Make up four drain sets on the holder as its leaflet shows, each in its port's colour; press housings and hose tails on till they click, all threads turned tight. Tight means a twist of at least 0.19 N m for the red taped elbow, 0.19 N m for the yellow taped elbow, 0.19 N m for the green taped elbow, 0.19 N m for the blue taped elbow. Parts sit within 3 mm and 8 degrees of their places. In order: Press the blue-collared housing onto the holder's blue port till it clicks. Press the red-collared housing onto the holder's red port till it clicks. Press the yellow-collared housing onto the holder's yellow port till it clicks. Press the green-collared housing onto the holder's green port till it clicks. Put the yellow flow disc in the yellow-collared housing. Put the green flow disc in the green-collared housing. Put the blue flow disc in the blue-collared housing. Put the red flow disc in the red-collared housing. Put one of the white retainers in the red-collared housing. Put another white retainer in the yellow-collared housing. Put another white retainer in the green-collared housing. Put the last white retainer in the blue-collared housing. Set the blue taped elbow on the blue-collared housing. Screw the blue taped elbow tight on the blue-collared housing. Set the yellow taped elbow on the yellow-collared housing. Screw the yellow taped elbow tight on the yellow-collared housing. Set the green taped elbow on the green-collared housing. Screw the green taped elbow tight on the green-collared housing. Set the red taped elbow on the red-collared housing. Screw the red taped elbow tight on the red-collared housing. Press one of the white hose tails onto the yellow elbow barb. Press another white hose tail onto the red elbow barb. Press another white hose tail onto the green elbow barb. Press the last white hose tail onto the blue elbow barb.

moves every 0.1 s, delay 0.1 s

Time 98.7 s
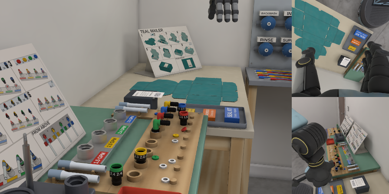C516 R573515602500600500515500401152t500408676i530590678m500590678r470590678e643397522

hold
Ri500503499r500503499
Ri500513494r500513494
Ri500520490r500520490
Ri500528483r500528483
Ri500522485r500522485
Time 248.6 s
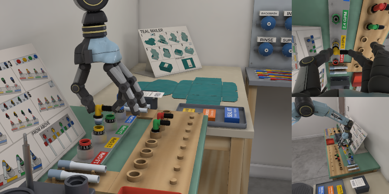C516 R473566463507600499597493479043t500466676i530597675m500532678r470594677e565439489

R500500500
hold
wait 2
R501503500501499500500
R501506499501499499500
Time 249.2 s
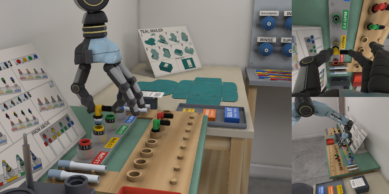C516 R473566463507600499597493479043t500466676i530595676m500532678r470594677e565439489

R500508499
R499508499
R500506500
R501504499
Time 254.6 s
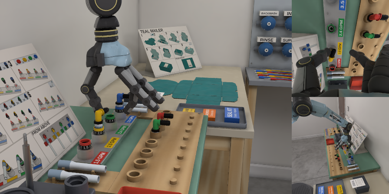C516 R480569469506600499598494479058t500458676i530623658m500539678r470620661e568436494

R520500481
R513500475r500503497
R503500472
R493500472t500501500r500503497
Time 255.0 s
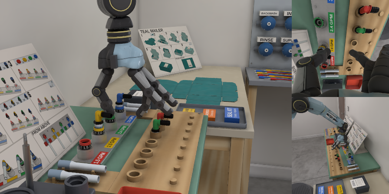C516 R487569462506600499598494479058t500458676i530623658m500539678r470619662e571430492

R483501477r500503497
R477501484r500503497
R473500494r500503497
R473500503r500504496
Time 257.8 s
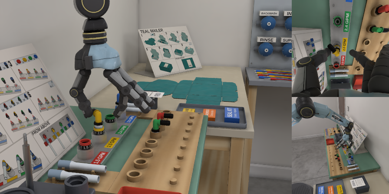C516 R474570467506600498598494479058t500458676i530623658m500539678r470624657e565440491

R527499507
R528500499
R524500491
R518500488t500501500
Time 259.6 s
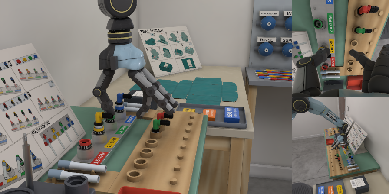C516 R487570464506600499597494476058t500457676i530623658m500539678r470624657e571430492

R498498505
R499492504t500503499
R502485504t500499500
R517486508t500493501
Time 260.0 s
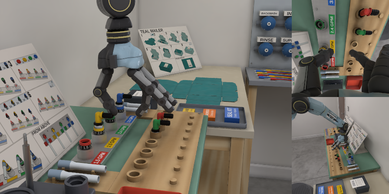C516 R487569465506600499597494479048t500468674i530623658m500539678r470624657e572431493

R534493512t500492501
R546499515t500493501
R549502515
R542508512
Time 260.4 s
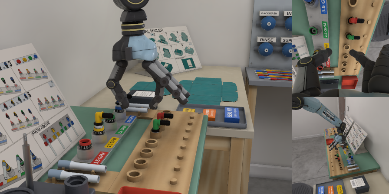C516 R498565470506600499598494479054t500461675i530623658m500539678r470624657e580422496

R531514509
R516515505t500499500
R506511502
R502505500
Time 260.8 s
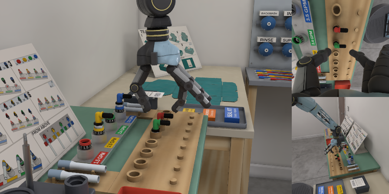C516 R511570474506600498598494479056t500459676i530623658m500539678r470625657e585418499

R500502500
hold
hold
hold
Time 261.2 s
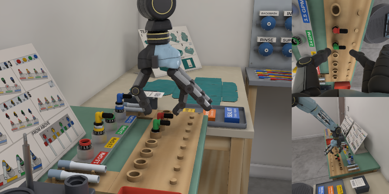C516 R512571474506600498598494479056t500459676i530623658m500539678r470625657e584419499

R500506500
R499513500501501500500
R499518500
R500518500
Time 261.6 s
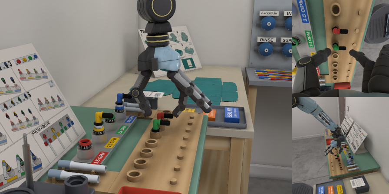C516 R511574474506600499597494478056t500459676i530623658m500539678r470625657e583420499

R501514501
R500508500
R500504500
R500501500
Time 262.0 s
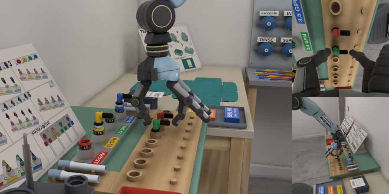C516 R511580474506600499597494478056t500459676i530623658m500539678r470625657e580424499

hold
hold
Rt500501500m500499500
Rt500505500m500495500
hold
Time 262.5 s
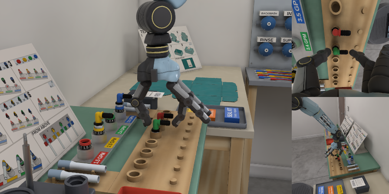C516 R511580474506600499597494478056t500459676i530623658m500539678r470625657e580424499

Rm500496500
Rt500504500m500496500
Rt500504500m500496500
Rt500505500m500496500
Rt500503500i500501499m500494499r500499501
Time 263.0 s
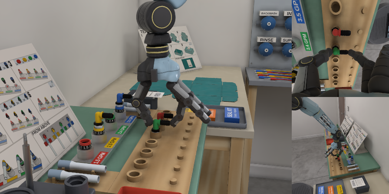C516 R511580474506600499597494478046t500464676i530623658m500534678r470625657e580424499

Rt500507498i500497502m500487497r500493506
Rt500510497i500493506m500481495
R500499500t500511497i500491507m500483495r500492506
R500493500t500512497i500493505m500481495r500492506
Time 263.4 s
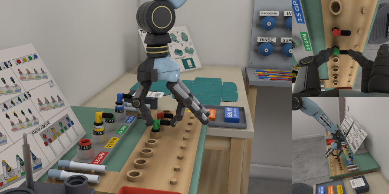C516 R511580474506600499597494478043t500465676i530618663m500532678r470620661e580424499

R500485500i500494504m500482495r500492506
R501476500i500493504r500492505
R498471500i500493505r500492505
R486470505i500492505r500492505
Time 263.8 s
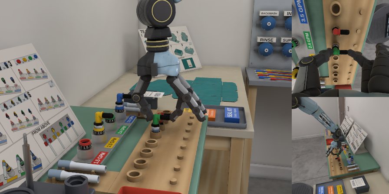C516 R511575474506600499597494478043t500466676i530609669m500532678r470611668e582420499

R472475511r500492505
R458484515i500500499r500492505
R452493517i500500499r500494503
R452499517i500498501
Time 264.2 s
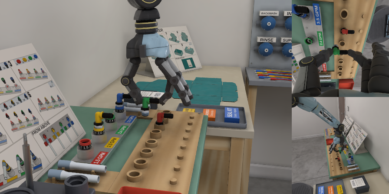C516 R502564478506600499597494478043t500466676i530602673m500532678r470601674e583420500

R455501516i500494503
R463503514i500494503r500498501
R471504511
R482504507i500497501r500498501
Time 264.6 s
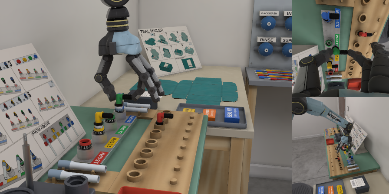C516 R484564484507600499597493478043t500466676i530598675m500532678r470597675e575432501

R491504503
R497502501
hold
R500500500
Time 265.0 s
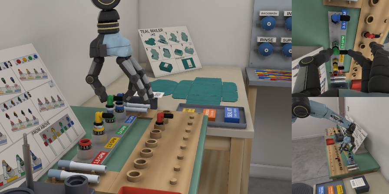C516 R478566486507600499597493478043t500466676i530595676m500532678r470596676e572436501

hold
hold
R500504501501500500500
R500507501
R499508500501500500500
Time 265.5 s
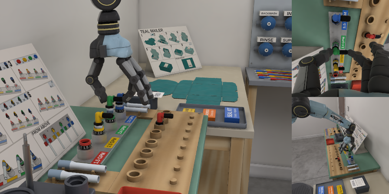C516 R478567486506600500597494478043t500466676i530595676m500532678r470595676e572436501

R499507500
R500505500
R500504500
R500502500
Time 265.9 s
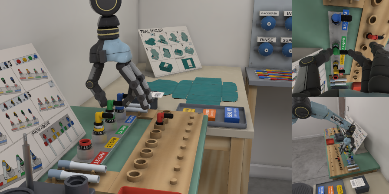C516 R478570486506600501597494478043t500466676i530595676m500532678r470595676e570438501

hold
R500502500500502500500
R500502499500504500500
R499502499500508500500
R499502499500510500500
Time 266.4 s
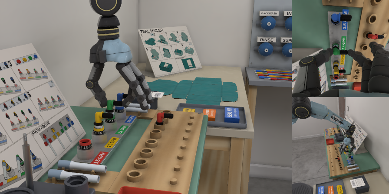C516 R478570486506600500597494476042t500466676i530595676m500532678r470595676e570438500

R499502499500513500500
R499502498500515500500
R499501498500516500500
R499501499500515500500
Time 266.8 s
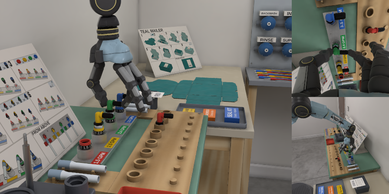C516 R478570485506600499591494459042t500466675i530595676m500532678r470595676e570437499

R499501499500512500500
R499500499500508500500
R499500499500505500500
R500500500
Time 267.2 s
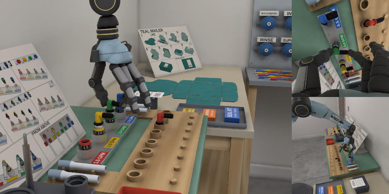C516 R478570485506600498583494445042t500466675i530595676m500532678r470595676e570437497

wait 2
Rt500506499m500491498
Rt500499500m500499500
Rm500501500
Rt500499500
Rt500499500
Rt500499500m500501500
Rt500495500i500502499m500505500r500502499
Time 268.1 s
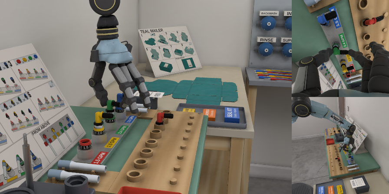C516 R478570485506600498582494443047t500464676i530595676m500534678r470595676e570437497

Rt500493500i500515492m500506500r500515492
Rt500495500i500520489r500517490
Ri500520488m500502500r500516490
R502500501500499500500i500515489r500514490
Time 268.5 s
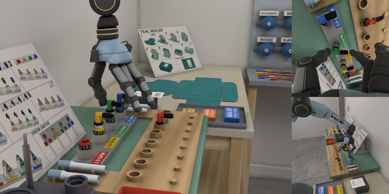C516 R478570485506600498582494443057t500459676i530611668m500539678r470609669e570437497

R505500505500497500500i500509492r500513490
R509499508500496500500
R514499510500494500500i500505496
R519498508500493500500r500502498
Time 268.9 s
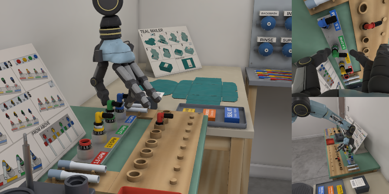C516 R480570487506600498584494446058t500459676i530618663m500540678r470623659e571436498

R524498505499492500500
R525498497499491500500i500505496r500501499
R522499488500491500500
R513499479500491500500i500502498
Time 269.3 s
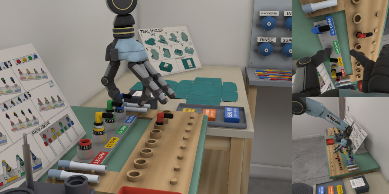C516 R489569488506600498590494457058t500458676i530623658m500540678r470624657e576430502

R504500475500491500500
R494500477499491500500
R485501480499491500500
R478501488499491500500
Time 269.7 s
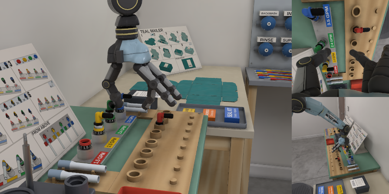C516 R490569479506600499595494469057t500459676i530625657m500540678r470624657e576428499

R473501496500492500500
R473500506500494500500
R476500514
R482500522
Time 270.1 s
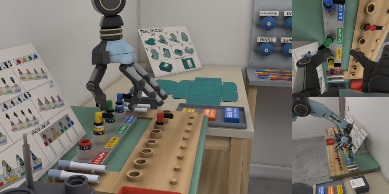C516 R480569478506600499598494479057t500459676i530625657m500540678r470624657e571435498

R491501527t500499501
R500500528
R510500526
R519500521
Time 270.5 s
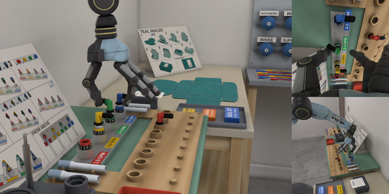C516 R478569489506600499598494479059t500457676i530625657m500540678r470624657e571439503

R525500514
R528500503
R528500493t500502499
R523500484
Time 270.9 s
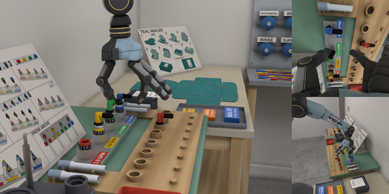C516 R487570492505600499598494479059t500457677i530625657m500540678r470624657e576434506

R516500477
R507500473
R497500471
R487500474t500501500
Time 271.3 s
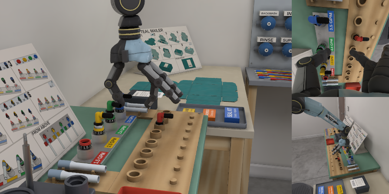C516 R492570484506600499597494478057t500459676i530625657m500540678r470624657e578429503

R479500481
R474501490
R472500500t500499500
R474500509
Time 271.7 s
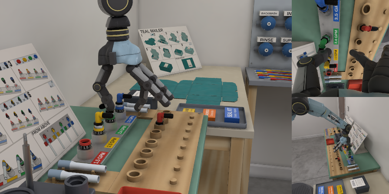C516 R484570477506600499597494478056t500460676i530625657m500540678r470624657e573432498

R479500518t500498500
R487501524
R495500528t500498500
R506500527
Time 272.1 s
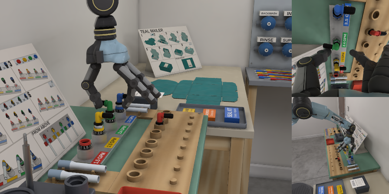C516 R476570484506600499597494479057t500459676i530625657m500540678r470624657e569439499

R515500524
R523500517
R527500508
R528500498t500500501
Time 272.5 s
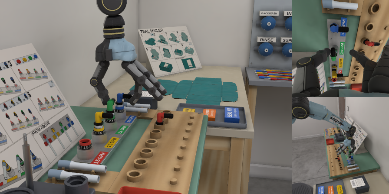C516 R484570493506600499598494479059t500457676i530625657m500540678r470624657e575435505

R525500488
R519500480
R512500474t500502500
R502500472
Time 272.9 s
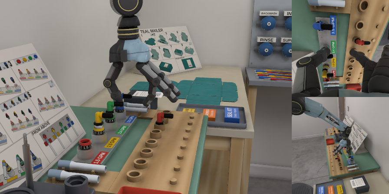C516 R492570488505600499597495478059t500457677i530625657m500540678r470624657e578430505

R492500473t500502499
R483500478
R476500485
R473501495
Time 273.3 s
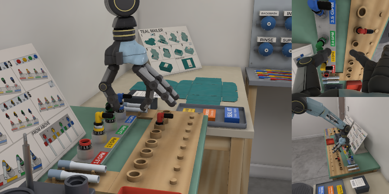C516 R488570478506600499597494478056t500460676i530625657m500540678r470624657e575430499

R472501504
R476501514
R482500522
R492500527t500498501
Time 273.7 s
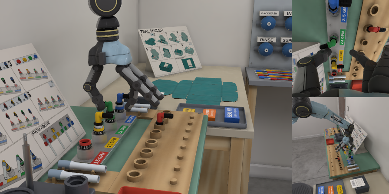C516 R478570480506600499597493479056t500460675i530625657m500540678r470624657e569437498

R501500528
R511500526t500498501e511498518
R519500520e514492517
R525500513e516486512
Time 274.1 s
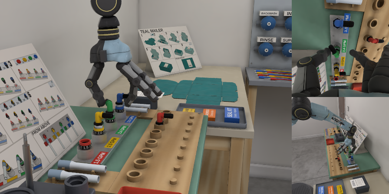C516 R479570491506600499598494479059t500458676i530625657m500540678r470624657e571439503

R528500503
R526500494t500501499
R520500489
R514500488
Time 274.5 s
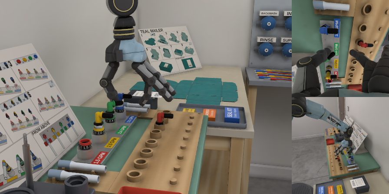C516 R489570491505600499598495478059t500457676i530625657m500540678r470624657e577433507

R509500488t500502499
R506499488
R503500488t500505499
R502500489t500507499
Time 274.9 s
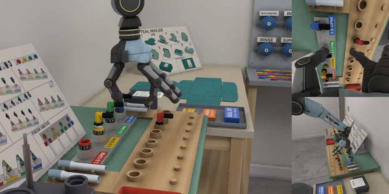C516 R492570488506600499597494477063t500453676i530625657m500540678r470624657e578430505

R501500489t500509499
R501500489t500510499
Rt500511499
Rt500511499
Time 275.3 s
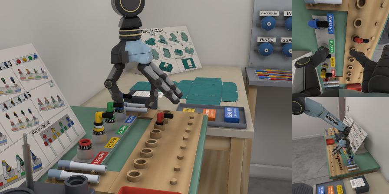C516 R493570487506600500597494476063t500454676i530625657m500540678r470624657e578429504

Rt500512499
Rt500512499
R500500495t500513499
R499500500
R498499504
R497500506
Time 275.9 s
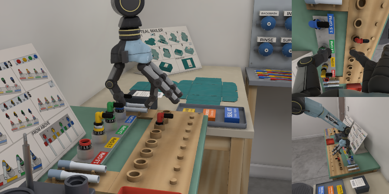C516 R492570487506600499597494477054t500462676i530625657m500540678r470624657e578429504

R498496505t500504499
R499489503t500498500
R508484502t500493501
R524488501t500492501
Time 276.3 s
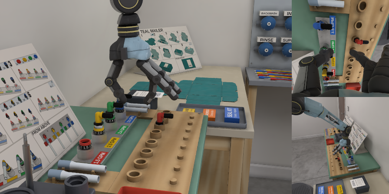C516 R492567489506600499597494479050t500466675i530625657m500540678r470624657e579429505

R538495500
R546500499
R543506498t500498500
R534512498
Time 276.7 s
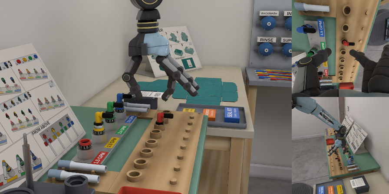C516 R507566489505600499598495479057t500460676i530625657m500540678r470624657e587420506

R521515499
R510513500
R503508500
hold
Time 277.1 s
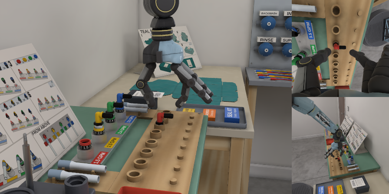C516 R515571489506600499598494479057t500459676i530625657m500540678r470624657e590418507

hold
hold
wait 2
R501507499
R501514499499500499500
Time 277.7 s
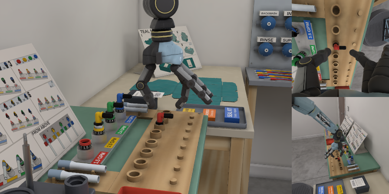C516 R515572489506600499597494479057t500459676i530625657m500540678r470624657e589419507

R500518499
R499517501
R500512500
R501508500
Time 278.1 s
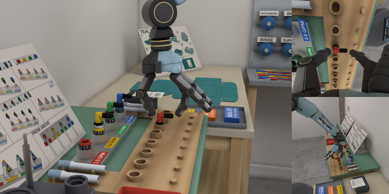C516 R515578489507600498597493479057t500459676i530625657m500540678r470624657e586423508

R501504500
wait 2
Rt500502500m500498500
Rt500505500m500495500
Rm500495500
